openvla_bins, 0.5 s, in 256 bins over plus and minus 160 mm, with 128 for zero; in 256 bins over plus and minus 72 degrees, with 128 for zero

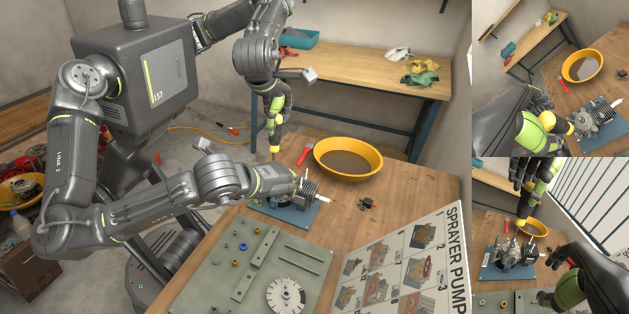R 78 82 663, 15 58 80, 83 -52 22, 46, tips 15 16 124, 23 77 125, 6 77 125, -10 40 66, -21 39 59. L 99 -78 727, 1 80 60, -49 53 -69, 46, tips 15 -16 124, 21 -78 126, 4 -78 126, -13 -78 121, -27 -80 110. Base. Camera 1476, -2 -80 -60

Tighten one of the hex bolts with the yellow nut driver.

127 128 128 128 128 128 121 128 128 128 128 128 128 128 128 128 128 128 128 128 128 128 127 127 127 128 116 119 123 128 128 128 128 128 128 128 128 128 128 128 128 128 128 128 128 128 128
